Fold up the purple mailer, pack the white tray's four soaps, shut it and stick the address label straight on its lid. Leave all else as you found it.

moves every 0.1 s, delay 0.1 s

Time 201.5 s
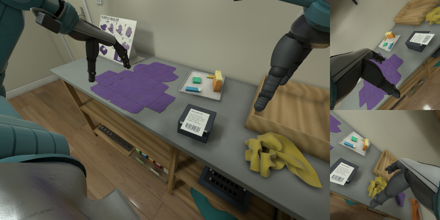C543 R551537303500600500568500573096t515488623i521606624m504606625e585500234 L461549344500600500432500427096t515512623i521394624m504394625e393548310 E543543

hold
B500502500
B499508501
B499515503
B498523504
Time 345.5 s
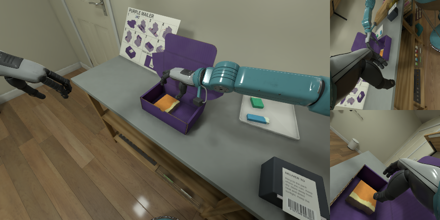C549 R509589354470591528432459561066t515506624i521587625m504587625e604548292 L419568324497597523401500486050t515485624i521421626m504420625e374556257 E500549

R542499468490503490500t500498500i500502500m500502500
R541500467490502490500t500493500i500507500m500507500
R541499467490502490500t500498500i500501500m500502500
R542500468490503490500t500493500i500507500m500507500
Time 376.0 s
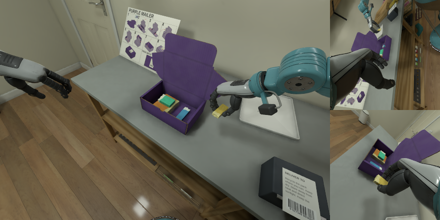C549 R547588327501600500433501574022t516530624i521566625m504568625e626535269 L419568324497597523401500486050t515485624i521421626m504420625e374556257 E500549

R457501526500489500500
R457501531500491501500
R457501532501491501500
R469501523501494500500
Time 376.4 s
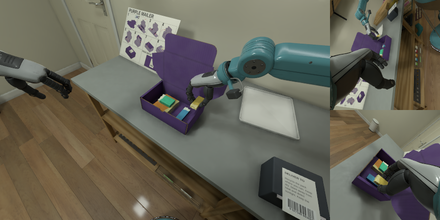C549 R529588338501600499422501563022t516530624i521566625m504568625e612534285 L419568324497597523401500486050t515485624i521421626m504420625e374556257 E500549

R486500510
hold
hold
hold
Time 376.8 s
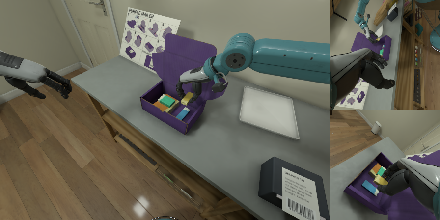C549 R523589342501600500420501560022t516530624i521566625m504568625e604534292 L419568324497597523401500486050t515485624i521421626m504420625e374556257 E500549

R496519503
R492537505e491515507
R493547504e490519507
R496545502e494520504
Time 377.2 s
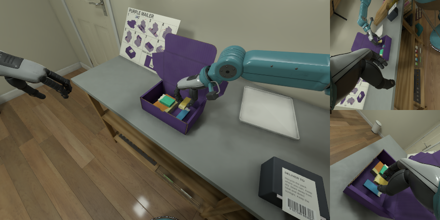C549 R521598344501600500420501560022t516530624i521566625m504568625e602538293 L419568324497597523401500486050t515485624i521421626m504420625e374556257 E500549

R499537500e496518502
R500527500t501511497i500494499m500496499
R500514500
R500505500
